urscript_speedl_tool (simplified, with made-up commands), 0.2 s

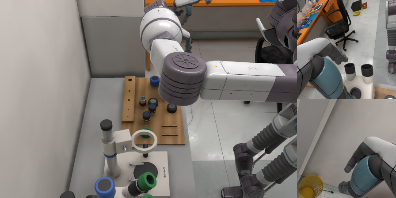R 163 840 1470, -18 98 3, -97 -18 16, 15, tips 22 33 154, 23 83 155, 9 55 93. L 128 789 1073, -5 99 -9, -80 -9 -59, 111, tips 22 9 153, 33 -120 156, 9 -125 154. Base. Camera 1893, 0 70 71, 100 0 0

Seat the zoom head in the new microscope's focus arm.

right: speedl(in_tool([0.000, 0.000, 0.000, 0.00, 0.00, 0.00]), a=5)
right: rq_move(223)
right: set_thumb([0.000, 0.000, 0.000])
right: set_index([0.000, 0.000, 0.000])
right: set_middle([0.000, 0.000, 0.000])
left: speedl(in_tool([-0.009, 0.002, 0.019, 0.13, -0.01, -1.25]), a=5)
left: rq_move(17)
left: set_thumb([0.000, 0.000, 0.000])
left: set_index([0.000, 0.000, 0.000])
left: set_middle([0.000, 0.000, 0.000])
set_base([0.000, 0.000, 0.00])
